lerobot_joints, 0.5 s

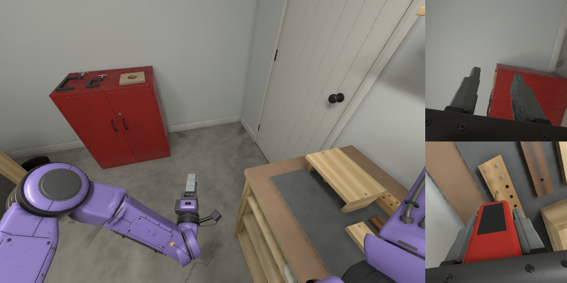R joints 139 43 -87 67 67 -87 -61, 153 -790 209, 0 0 -100, 25 97 0, 46. L joints 101 -3 41 113 -142 -122 -88, 490 -46 128, 96 -26 2, 2 0 -100, 44. Torso joints 784. Base. Head -15 43. Camera 130 -24 656, 70 -19 -68, -27 -96 0
{"right_j1.pos": 138.6, "right_j2.pos": 42.7, "right_j3.pos": -87.1, "right_j4.pos": 67.3, "right_j5.pos": 66.8, "right_j6.pos": -87.0, "right_j7.pos": -61.4, "right_grip.pos": 49, "left_j1.pos": 101.0, "left_j2.pos": -2.9, "left_j3.pos": 40.8, "left_j4.pos": 113.5, "left_j5.pos": -141.5, "left_j6.pos": -121.6, "left_j7.pos": -88.1, "left_grip.pos": 47, "t1.pos": 784.2, "forward.pos": 0.0, "left.pos": 0.0, "turn_left.pos": 0.0, "pan.pos": -15.5, "tilt.pos": 43.0}

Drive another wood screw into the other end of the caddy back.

{"right_j1.pos": 138.3, "right_j2.pos": 42.6, "right_j3.pos": -86.5, "right_j4.pos": 68.3, "right_j5.pos": 67.0, "right_j6.pos": -85.7, "right_j7.pos": -61.8, "right_grip.pos": 39, "left_j1.pos": 101.0, "left_j2.pos": -2.8, "left_j3.pos": 40.7, "left_j4.pos": 113.6, "left_j5.pos": -141.5, "left_j6.pos": -121.7, "left_j7.pos": -88.0, "left_grip.pos": 47, "t1.pos": 784.3, "forward.pos": -0.1, "left.pos": 0.0, "turn_left.pos": 0.0, "pan.pos": -15.5, "tilt.pos": 43.0}
